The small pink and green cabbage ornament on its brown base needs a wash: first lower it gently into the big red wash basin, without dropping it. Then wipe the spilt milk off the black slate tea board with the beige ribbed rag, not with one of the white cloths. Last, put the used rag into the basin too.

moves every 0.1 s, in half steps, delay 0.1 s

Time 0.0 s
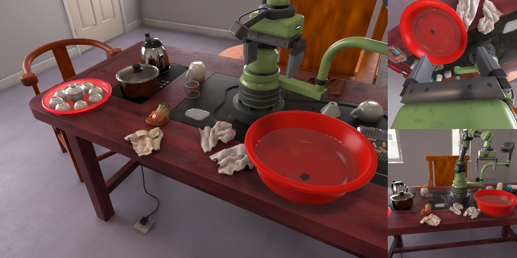C537 R537572401500600500428500570094

hold
R486508512
R463522533
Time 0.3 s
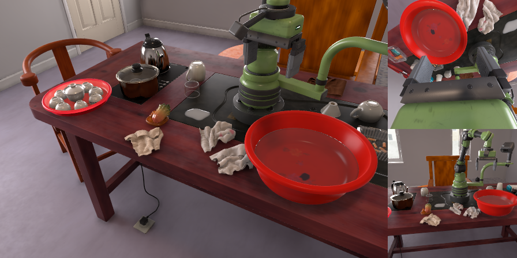C537 R537572401500600500428500570094

R440536553500498500500
R423546568
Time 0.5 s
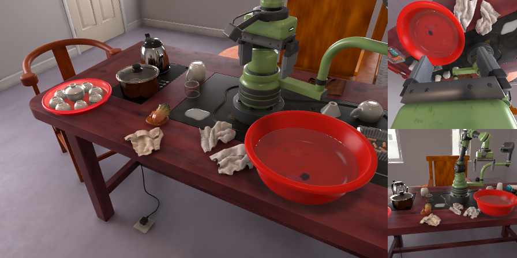C537 R533574404500600500428500570094

R415552575500498500500
R413554578500498500500
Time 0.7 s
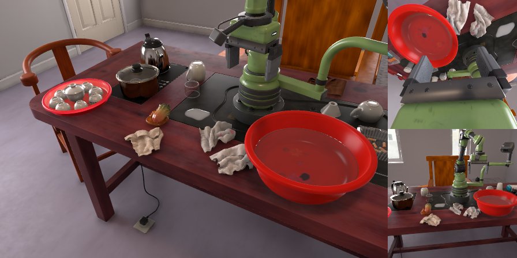C537 R526579410500600500428501569094

R412554581501496502500
R412554581
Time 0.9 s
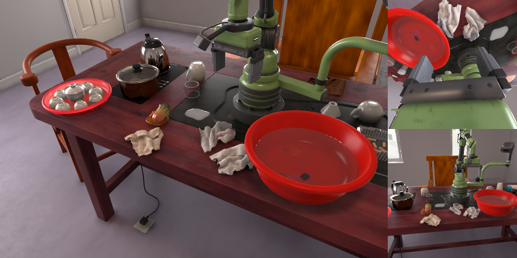C537 R519583417501600499427501569094

R412554581
R409554580501498502500
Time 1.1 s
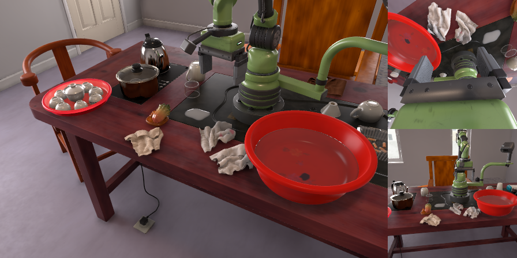C537 R511588424500600499426501568094

R409554580501496502500
R409554580
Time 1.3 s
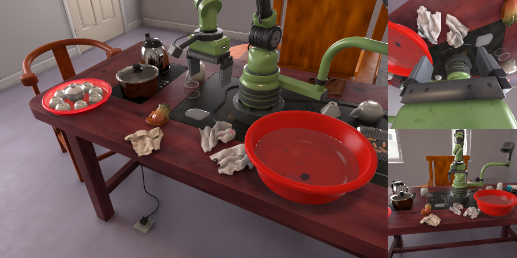C537 R503593431500600499426501567094

R409556580
R409556580503498501500
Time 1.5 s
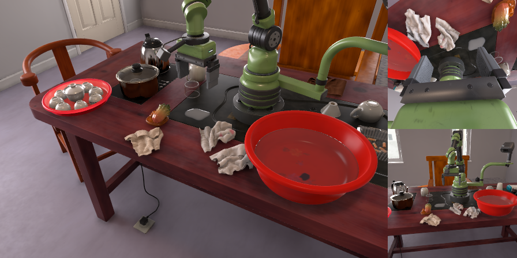C537 R495598438500600499425501567094

R411556579
R413556578501496502500
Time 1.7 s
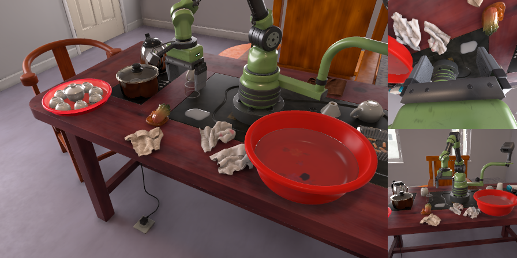C537 R487603445501600500425501566094

R415560575
R418566571501496502500
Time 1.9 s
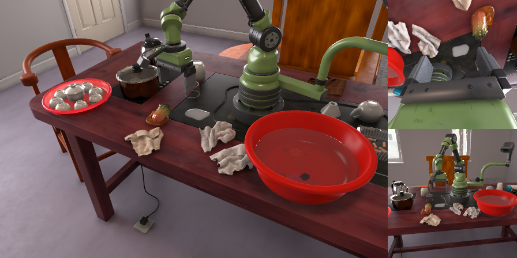C537 R480608451501600500424501565094

R427572564
R437576556
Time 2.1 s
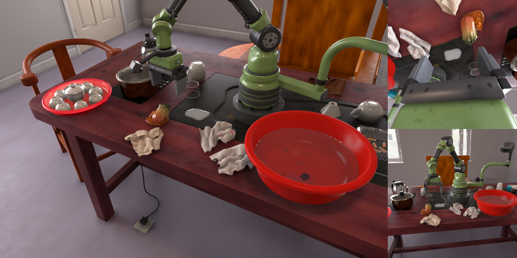C537 R473613457501600499424501565094

R452574541
R468566526
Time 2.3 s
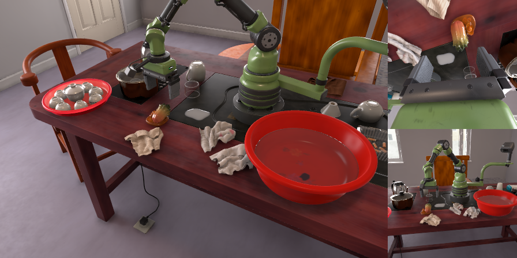C537 R468620462500600500424501564094

R484546513
R494524506
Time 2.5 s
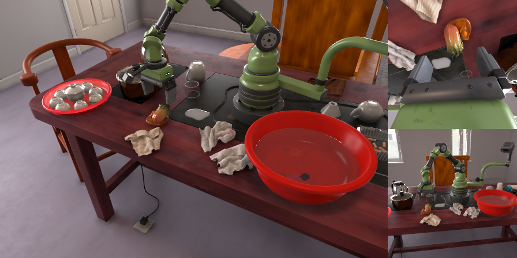C537 R465626464500600500423500564094

hold
hold
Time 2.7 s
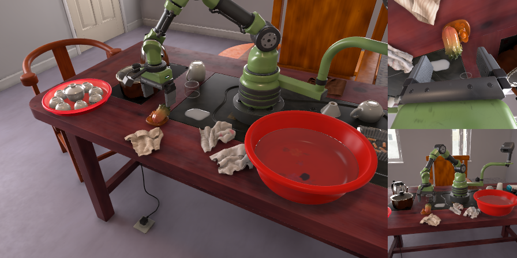C537 R465627465500600500424500564094

hold
R499520498500500500493
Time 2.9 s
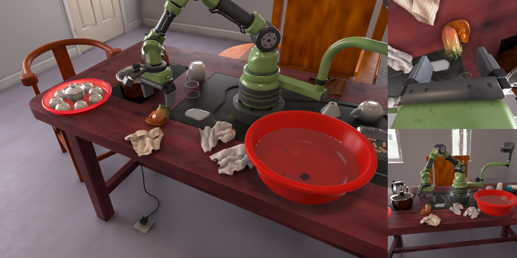C537 R465628465500600500424500564094

R499540498500500500487
R499552498
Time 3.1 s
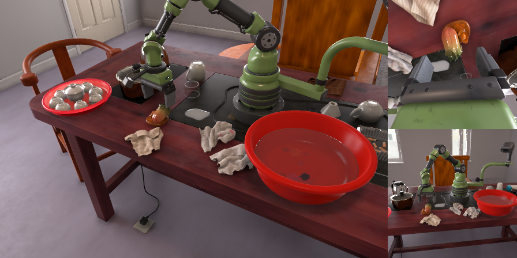C537 R465629465500600500424500564082

R500554500500500500495
R500548500
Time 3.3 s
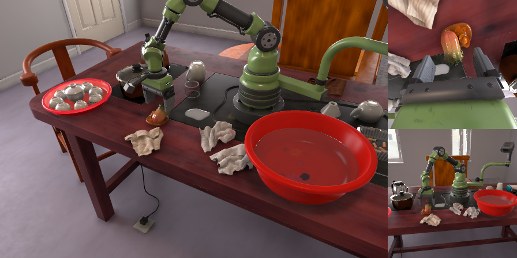C537 R465635465500600500423500564076

R500540500
R500524500
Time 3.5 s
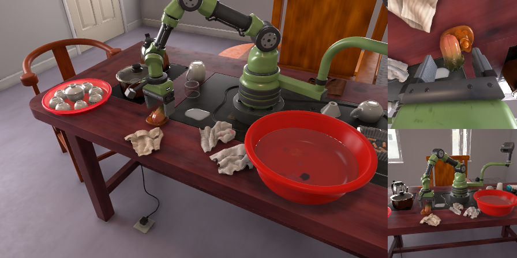C537 R465639465500600500424500564076

R500512500
hold
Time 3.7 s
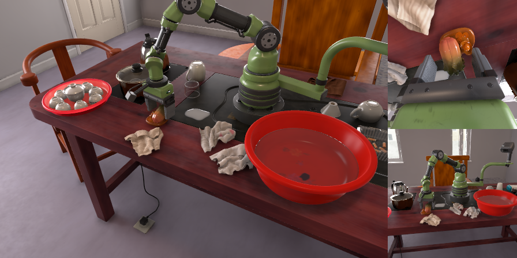C537 R465641465500600500424500564076

R500500500500500500467
hold
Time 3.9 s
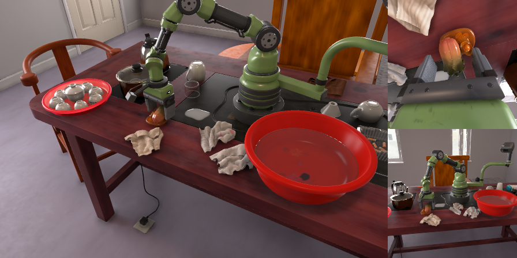C537 R465641465500600500424500564076

hold
hold
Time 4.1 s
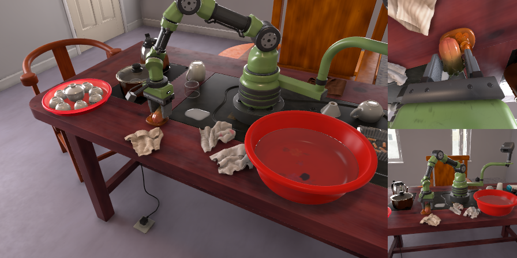C537 R465641465500600500424500564048

hold
R500500500500500500495
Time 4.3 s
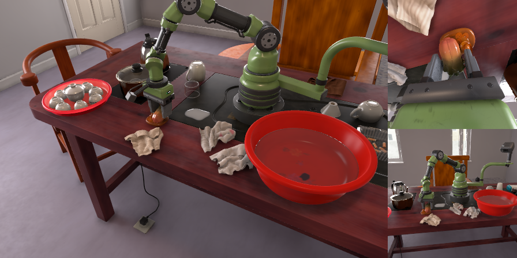C537 R465641465500600500424500564048

hold
hold
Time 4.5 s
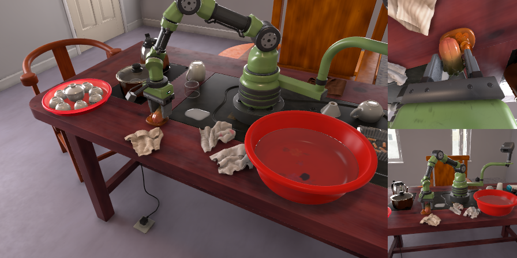C537 R465641465500600500424500564048

R502466499500498500500
R506430494500496500500
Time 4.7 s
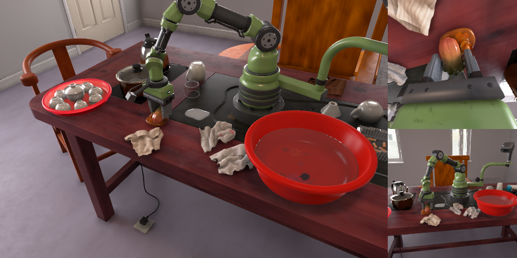C537 R465641465500600500424500564048

R521400484500494500500
R540394469500494500500
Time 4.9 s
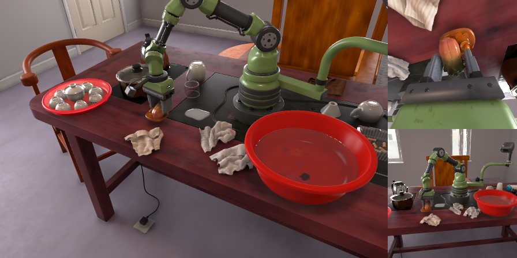C537 R465633464500600500423500563048

R563404453500492500500
R581420439499492498500
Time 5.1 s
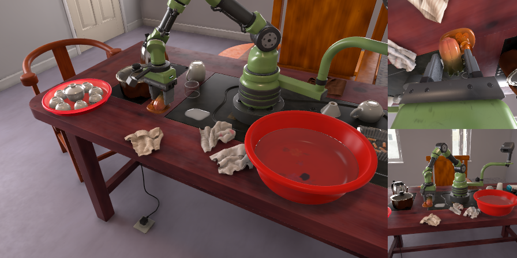C537 R469624461499600500421499562048

R594440430499492498500
R603454425499492498500
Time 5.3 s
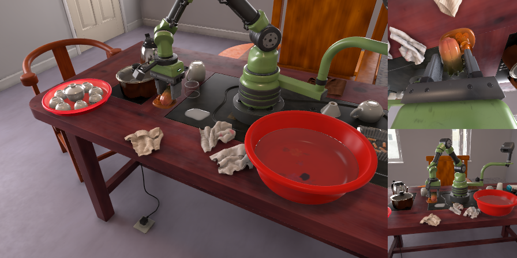C537 R478616454499600500420499559048

R606464423499492498500
R605468421499492498500
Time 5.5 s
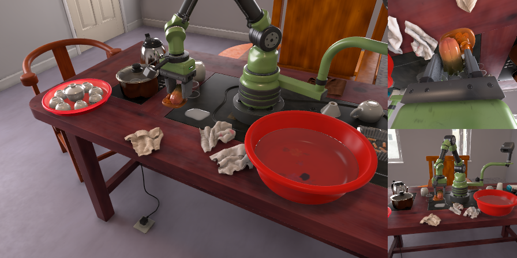C537 R485613449499600500418499558048

R605470421499494498500
R607472420499494498500
